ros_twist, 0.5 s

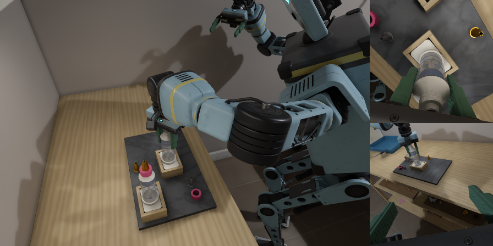R 472 -158 329, 19 88 -44, 97 -22 -1, 110. L 488 389 133, 0 0 -100, 98 -19 0, 43. Camera 211 879 662, 31 -71 -63, -92 -39 -1

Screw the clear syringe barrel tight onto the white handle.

right_twist: {linear: {x: 0.000, y: 0.000, z: 0.000}, angular: {x: 0.00, y: 0.00, z: 0.00}}
right_gripper: {position: 0.110}
left_twist: {linear: {x: 0.000, y: 0.001, z: -0.005}, angular: {x: 0.00, y: 0.00, z: -1.88}}
left_gripper: {position: 0.031}
